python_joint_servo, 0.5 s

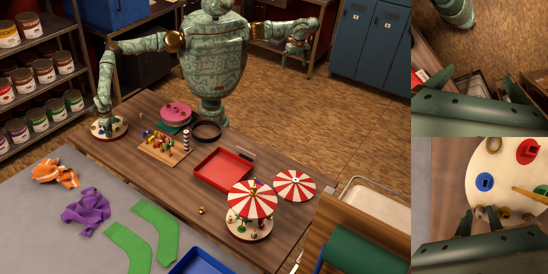R joints 45 94 -76 79 118 -66 -65, 279 -657 53, 0 -1 -100, -91 41 0, 33. L joints 119 79 -90 125 161 -137 101, 327 357 342, 0 0 -100, 0 100 0, 110. Torso joints 398. Base. Camera 1900 -580 1352, -73 21 -65, 27 96 1
right.servo_j([0.779, 1.639, -1.321, 1.384, 2.066, -1.147, -1.139])
right.gripper.move(0.033)
left.servo_j([2.082, 1.385, -1.563, 2.184, 2.803, -2.395, 1.755])
left.gripper.move(0.110)
torso.move(0.398)
base.move(0.000, 0.000, 0.000)

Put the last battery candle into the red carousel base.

right.servo_j([0.823, 1.750, -1.209, 1.481, 2.127, -1.340, -1.054])
